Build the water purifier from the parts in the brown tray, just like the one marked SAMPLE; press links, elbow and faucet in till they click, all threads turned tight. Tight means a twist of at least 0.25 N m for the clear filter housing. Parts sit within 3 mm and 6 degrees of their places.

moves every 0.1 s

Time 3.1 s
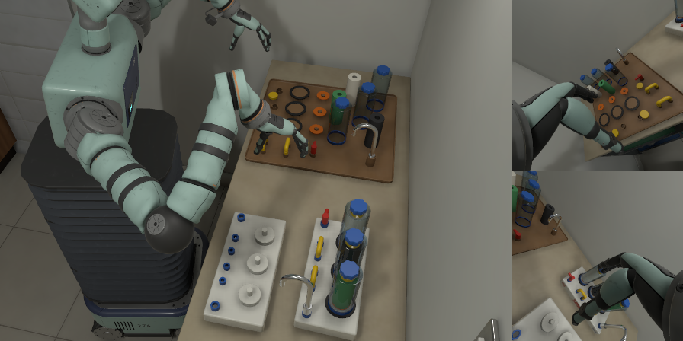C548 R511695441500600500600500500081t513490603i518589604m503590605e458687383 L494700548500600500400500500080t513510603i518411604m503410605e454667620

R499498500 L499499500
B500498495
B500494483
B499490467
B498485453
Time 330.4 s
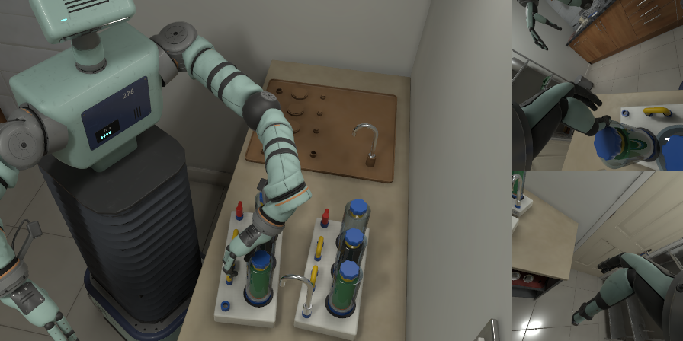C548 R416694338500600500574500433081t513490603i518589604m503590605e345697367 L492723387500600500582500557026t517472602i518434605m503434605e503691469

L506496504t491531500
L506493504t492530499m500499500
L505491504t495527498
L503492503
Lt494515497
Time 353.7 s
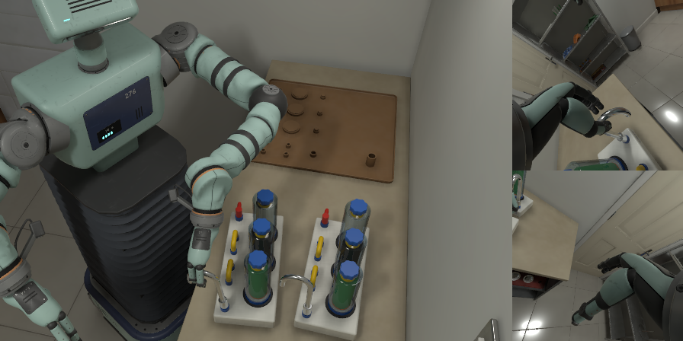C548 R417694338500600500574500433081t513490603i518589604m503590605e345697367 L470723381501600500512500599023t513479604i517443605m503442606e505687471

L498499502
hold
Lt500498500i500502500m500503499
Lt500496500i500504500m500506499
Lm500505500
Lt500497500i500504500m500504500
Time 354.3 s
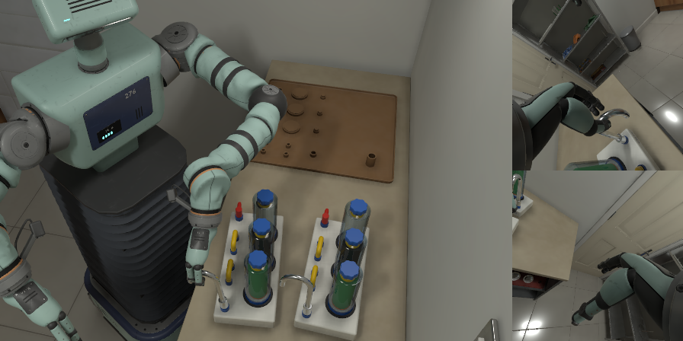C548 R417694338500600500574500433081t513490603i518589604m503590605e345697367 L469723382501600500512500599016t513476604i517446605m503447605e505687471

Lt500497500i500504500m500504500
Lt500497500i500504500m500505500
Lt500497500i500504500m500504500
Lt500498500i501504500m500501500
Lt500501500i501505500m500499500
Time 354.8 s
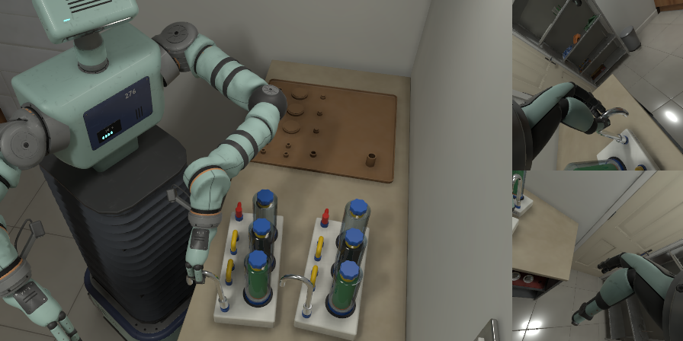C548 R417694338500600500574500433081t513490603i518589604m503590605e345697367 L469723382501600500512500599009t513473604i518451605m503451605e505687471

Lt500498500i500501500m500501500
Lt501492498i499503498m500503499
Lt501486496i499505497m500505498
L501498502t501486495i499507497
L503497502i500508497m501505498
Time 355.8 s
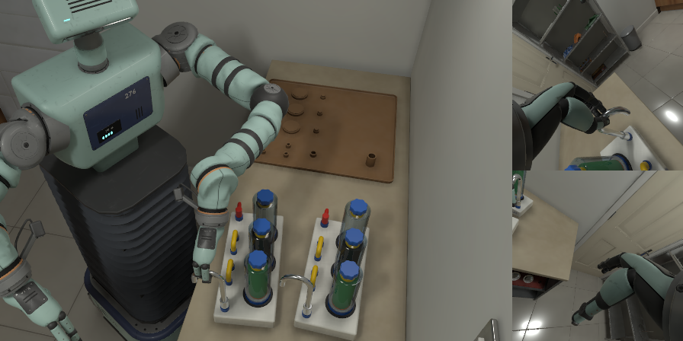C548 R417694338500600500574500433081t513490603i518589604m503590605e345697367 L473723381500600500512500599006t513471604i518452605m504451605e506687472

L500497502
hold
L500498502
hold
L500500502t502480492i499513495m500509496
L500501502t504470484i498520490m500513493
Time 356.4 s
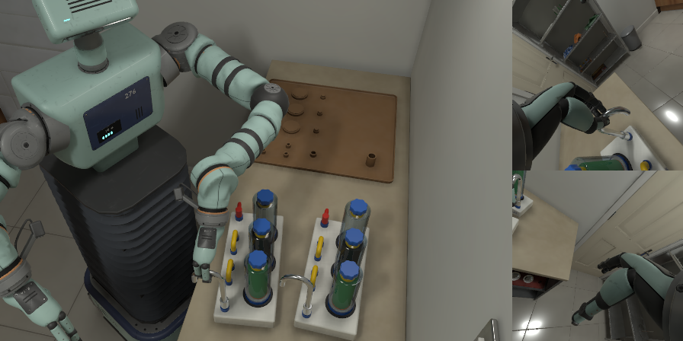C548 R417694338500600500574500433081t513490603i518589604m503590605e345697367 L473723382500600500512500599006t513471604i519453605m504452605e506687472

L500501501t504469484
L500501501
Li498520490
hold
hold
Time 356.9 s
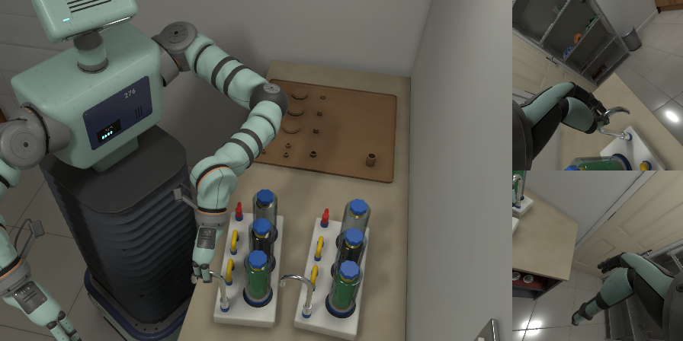C548 R417694338500600500574500433081t513490603i518589604m503590605e345697367 L472723381500600499512501599004t513470604i518453605m503453605e506687472

hold
hold
L501503501
L501505501
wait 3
L503504501
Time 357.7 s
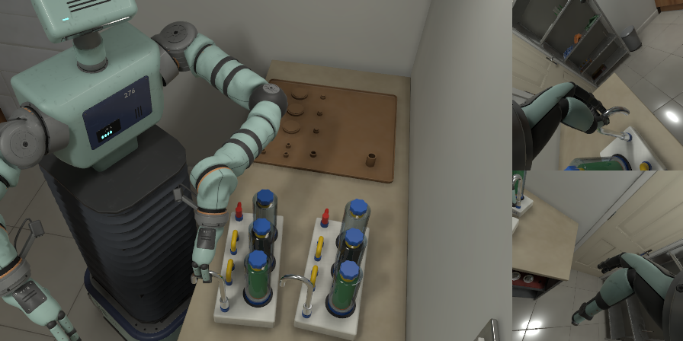C548 R417694338500600500574500433081t513490603i518589604m503590605e345697367 L472723381500600499512501599004t514471604i518453605m503453605e506687472

L503505501
L503507501
L503508501
L503508501
L503508501
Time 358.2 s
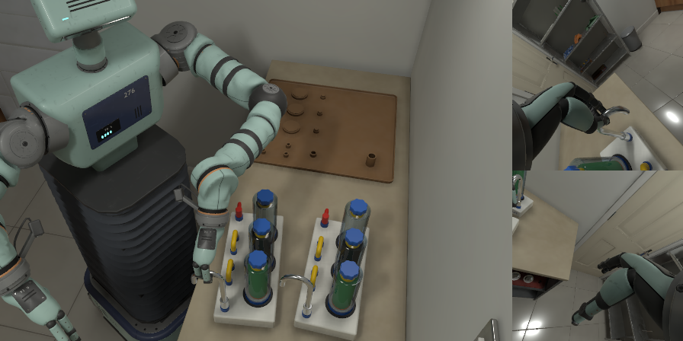C548 R417694339500600500574500433081t513490603i518589604m503590605e345697367 L473723381500600499512501599005t514471604i518453605m503453604e506687472

hold
hold
hold
hold
L504511501
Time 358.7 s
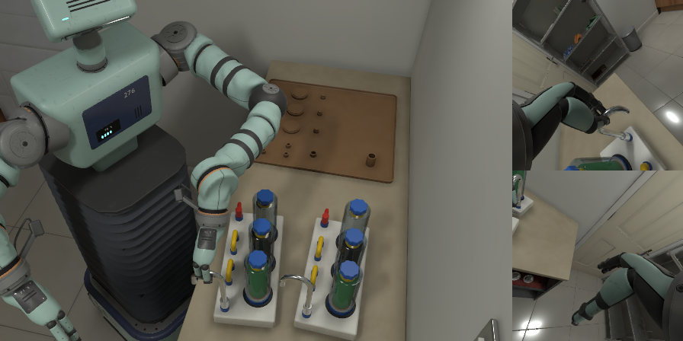C548 R417694339500600500574500433081t513490603i518589604m503590605e345697367 L473723381500600499512501599005t514471604i518453605m503453604e506688472

L505513501
L505513501
hold
L504512502
hold
Lt502471486i499519491m501510496
L502509503t502475489i499516493m501508497
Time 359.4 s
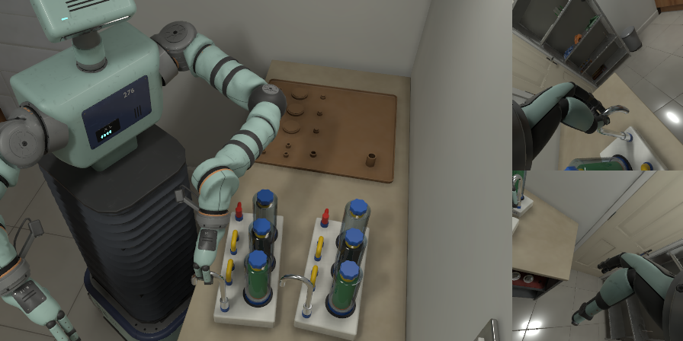C548 R417694339500600500574500433081t513490603i518589604m503590605e345697367 L473723381500600499512501599005t514471604i517453605m502453604e506688472

L501506503t501478491i499514494
L501503503t501481492i500513494m501507497
L500501503t501486495i500510496m501505498
L500501503t500495499i501504499m500502499
L500501503t500501500i500500501m500500499
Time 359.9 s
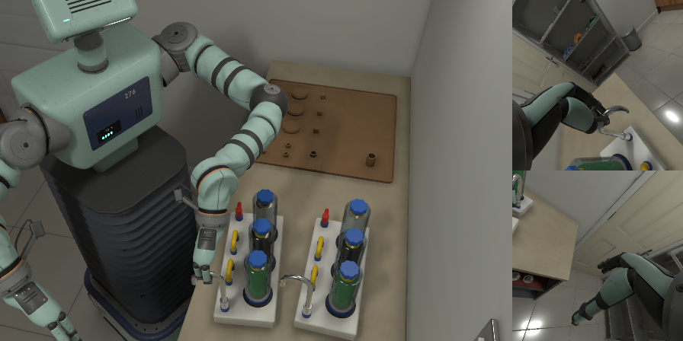C548 R417694338500600500574500433081t513490603i518589604m503590605e345697367 L473723381500600499512501599007t514471604i517451605m503451605e506687472

Lt500501500i500499500m500499500
Lt500502500i500499500m500499500
Lt500503500i500499499m500498500
Lt500504500i500498499m500497500
Lt500502500
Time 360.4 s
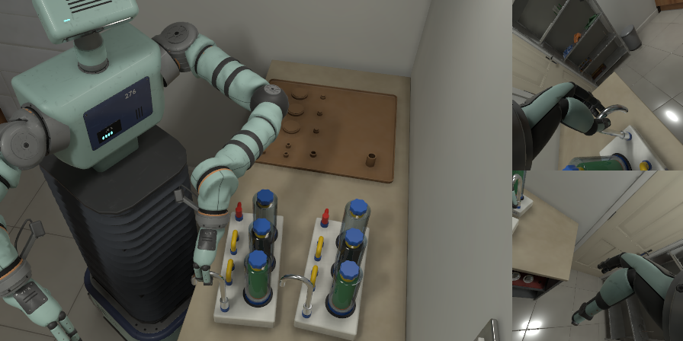C548 R418694338500600500574500433081t513490603i518589604m503590605e345697367 L473724381501600500512500599014t513475604i517448605m502448605e506687472

Lt499498501i501500500m501503500
Lt499496500i501499500m501505500
Lt499495500m501505500
Lt500495500m500500499
Lt500498500m500499499
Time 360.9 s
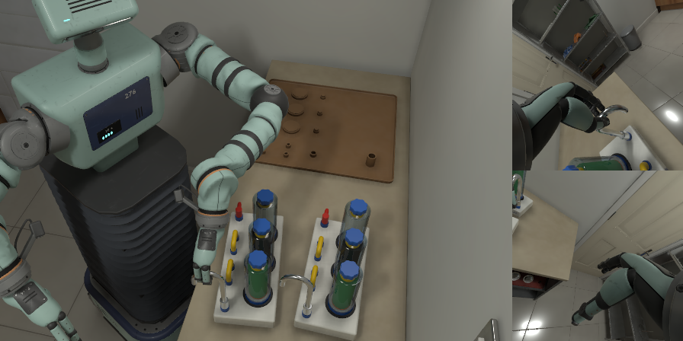C548 R417694338500600500574500433081t513490603i518589604m503590605e345697367 L473724381501600500512500599010t513471605i518447605m503449606e506687472

Lt501496498i500503499m500504498
Lt501491496i499506498m500507498
Lt501487495i499509497m500508497
hold
L500497502
L500496502i500506499
L500496502
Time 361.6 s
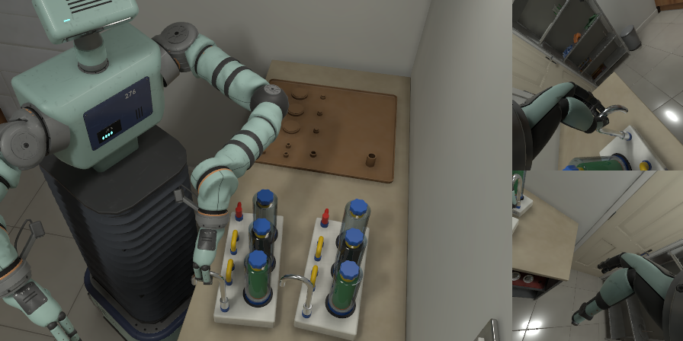C548 R417694338500600500574500433081t513490603i518589604m503590605e345697367 L473724381501600500512500599007t513470604i517450605m503450605e506687472

L500495502i500506498
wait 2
L499497502t501490496i500505498m501505498
L499498502t500497499i500502499m500502499
L500498502t500501500i500499500m500499500
L500497502t500501500i500499500m500499500
L500490502t500502500i500498500m500498500
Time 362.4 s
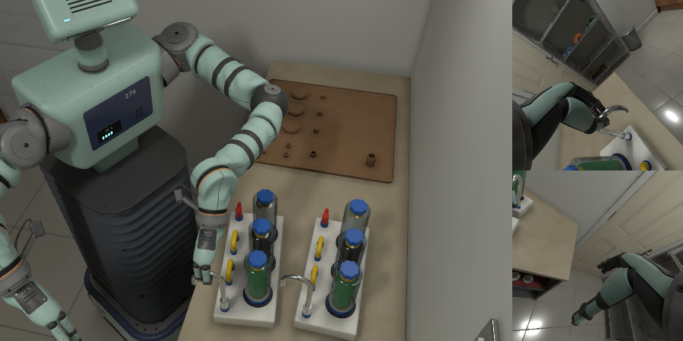C548 R417694338500600500574500433081t513490603i518589604m503590605e345697367 L473723381501600499512500599010t512472604i518448605m503449606e506687472

L499483504t500500499i499500500m500500499
L498480515t500504500i500496500m500496500
L496478527t500510501i500490501m500490500
L495479535t500515501i501485501m500485500
L494481540t500518501i500482501m501483500
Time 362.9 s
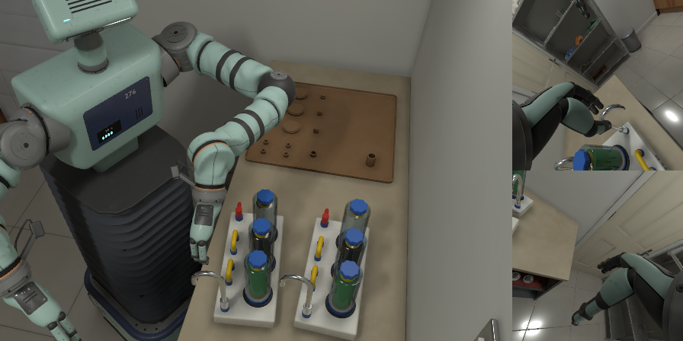C548 R417694338500600500574500433081t513490603i518589604m503590605e345697367 L471713391501600499512501599028t512480605i517439605m503439605e511681478

L494483540t500519500i500482500m501483500
L494484537t500519500i500482500m500482500
L495487530t500518499i500484499m500482500
L497491521t500513498
L499495512
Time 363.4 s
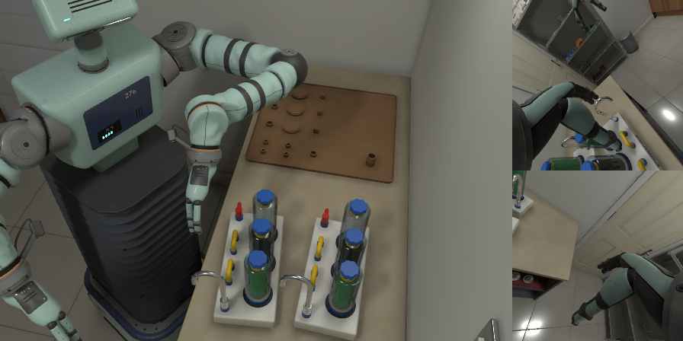C548 R417694338500600500574500433081t513490603i518589604m503590605e345697367 L469706407501600499512501599080t512507604i518414605m503414606e517674489

L499497505
Li500499500
hold
hold
hold
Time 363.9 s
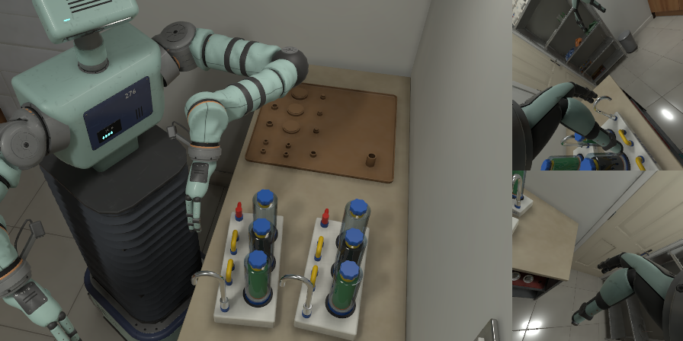C548 R417694338500600500574500433081t513490603i518589604m503590605e345697367 L468706409501600500512500599080t512511603i518410604m503411605e518674489

hold
hold
hold
hold
hold
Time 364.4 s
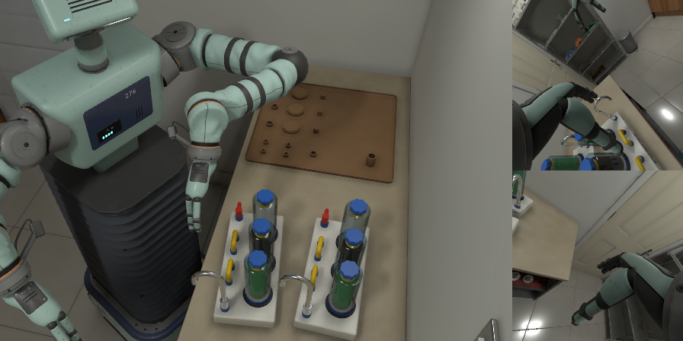C548 R417694338500600500574500433081t513490603i518589604m503590605e345697367 L468706409501600500512500599080t512511603i518411604m503411605e518674489

hold
hold
hold
hold
hold
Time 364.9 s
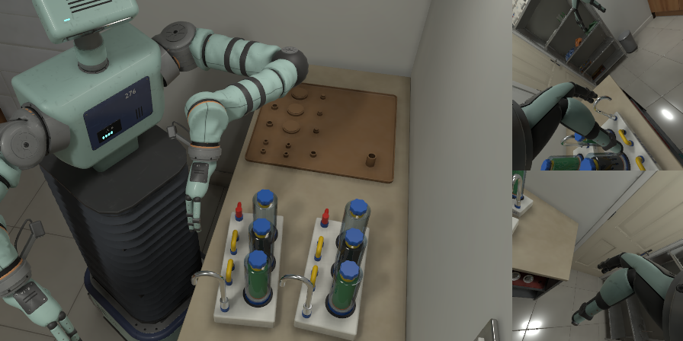C548 R417694338500600500574500433081t513490603i518589604m503590605e345697367 L468706409501600500512500599080t512511603i518411604m503411605e518674489

done
